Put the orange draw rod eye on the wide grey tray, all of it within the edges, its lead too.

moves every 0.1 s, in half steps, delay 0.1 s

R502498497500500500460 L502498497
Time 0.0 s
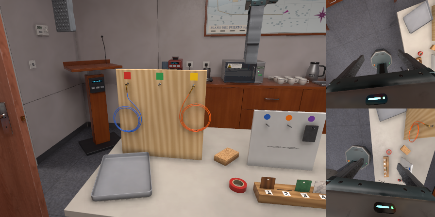C518 R555513383500600500535500594128e637470380 L462497305500600500535500594128e500452232

R499500502502502501460
R495504508502506504460
R486510522505512508460
R480518537507520511460
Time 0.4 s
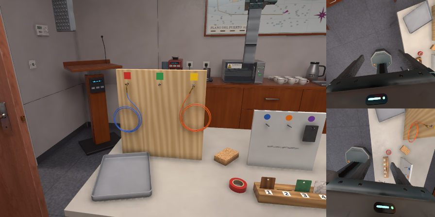C518 R555514384499600501537500593061e637470381 L462497305500600500535500594128e500452232

R471526550509528515484
R468532560512534519500
R464534565512536522500
R464532565514536523500
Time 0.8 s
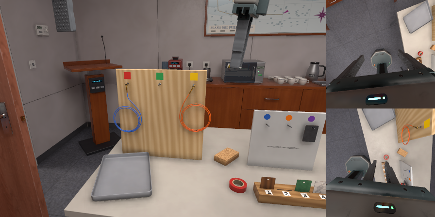C518 R550519393491599507552499586032e638473382 L462497305500600500535500594128e500452232

R465530563514536523500
R467530562514538523500
R469528558514538523500
R470528556514536523500
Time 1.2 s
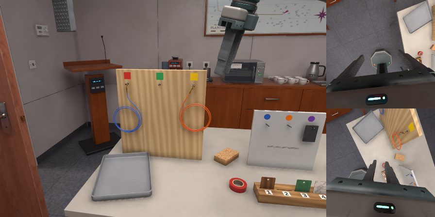C518 R543525406479596519571502570032e639479385 L462497305500600500535500594128e500452232

R472526556514536523500
R473526554514536523500
R475524552512538522500
R476524551512538522500
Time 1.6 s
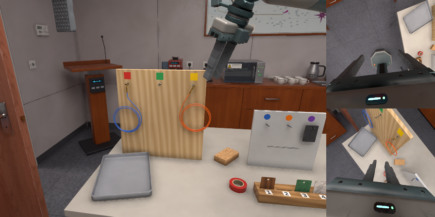C518 R538530415473592530583506555032e640482387 L462497305500600500535500594128e500452232

R479522548512538522500
R480522547514536523500
R483520543514536523500
R484518542515536521500
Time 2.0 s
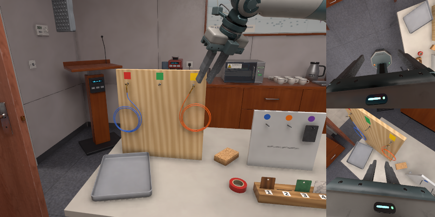C518 R534534424470585543592514536032e639483388 L462497305500600500535500594128e500452232

R485518540515538521500
R486518538514538523500
R488516535512536522500
R491516534512536522500
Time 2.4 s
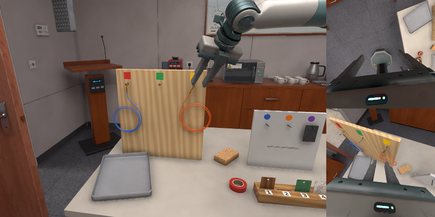C518 R531539432471577557596525514032e636484390 L461497305500600500535500594128e500452232

R492514532514536523500
R494514529514538523500
R496512526512536522500
R496510521512534519500
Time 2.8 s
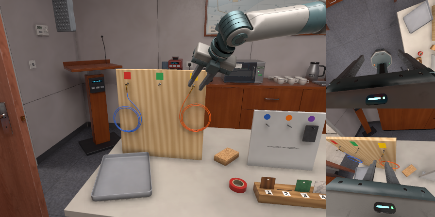C518 R530541437475569568593536497032e632485392 L462497305500600500535500594128e500452232

R499508516509526515500
R500504512507518511500
R501500506505512508500
hold
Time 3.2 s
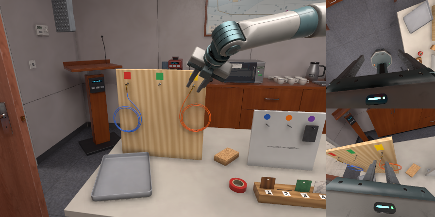C518 R529543440480564574589544485032e627486393 L461497305500600500535500594128e500452232

hold
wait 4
R503496495
hold
R503496495
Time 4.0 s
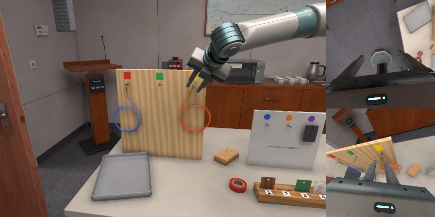C518 R529543440481563575588545484032e626486394 L462497305500600500535500594128e500452232

R503496495
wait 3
R501500503
R499506509
R496516518502500501500
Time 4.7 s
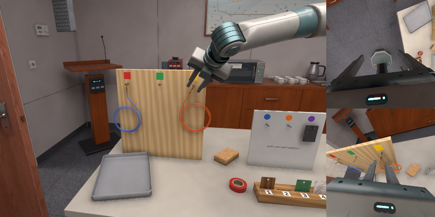C518 R530543441481563575588545484032e626486394 L462497305500600500535500594128e500452232

R493526526501500503500
R491530534
R492530535502498504500
R495524527
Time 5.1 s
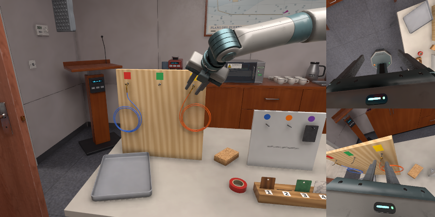C518 R528547445481563575587546484032e625489395 L462497305500600500535500594128e500452232

R496516518
R499508509501500503500
hold
R501498498
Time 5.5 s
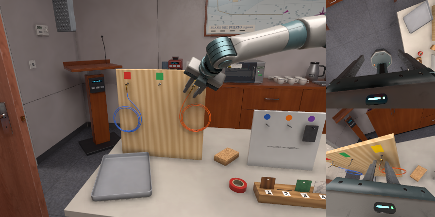C518 R527551449479562576587547485032e625493397 L462497305500600500535500594128e500452232

R502496497500500500500
hold
hold
R502496497500500500468
hold
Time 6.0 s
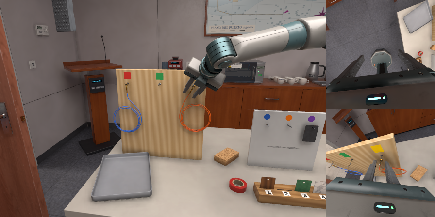C518 R527551449479562575587548485032e625493397 L462497305500600500535500594128e500452232

hold
hold
R501496494
R500494488
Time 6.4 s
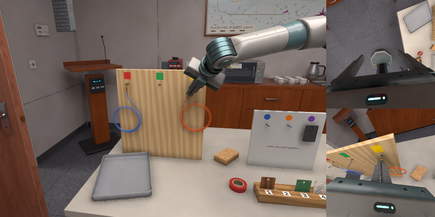C518 R527551449479562575587548485004e625493397 L462497305500600500535500594128e500452232

R499492483
R498488477
R497486475e489480495
R497484475
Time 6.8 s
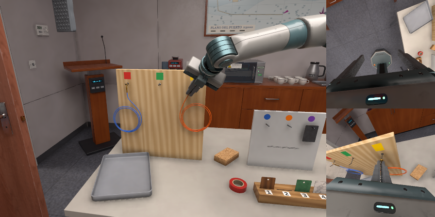C518 R527550446479562575587548485004e624491397 L462497305500600500535500594128e500452232

R497484470
R498488466
R493490458500496496500
R489492449502488489500
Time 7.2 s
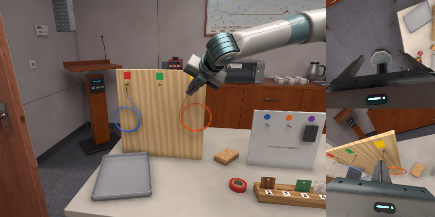C518 R526548441479562575587547485004e623488395 L462497305500600500535500594128e500451232

R486494439504478482500
R485498434506472475500
R483498433506468471500
R480500434505466470500
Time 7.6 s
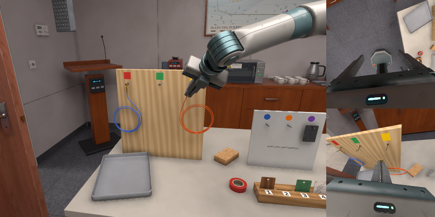C518 R523548431476563574593536500004e620482393 L462497305500600500535500594128e500451232

R478502437505464470500
R478506441505464470500
R475506445505464470500e463458480
R475508449506466471500
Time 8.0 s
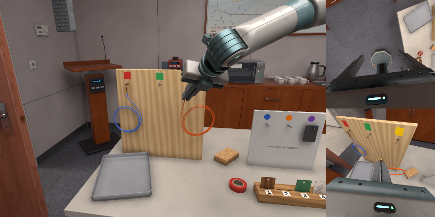C518 R519549421473565571596518521004e615475390 L462497305500600500535500594128e500451232

R474508451506466471500
R473512453506466471500
R473514457506464468500
R472514462506464468500
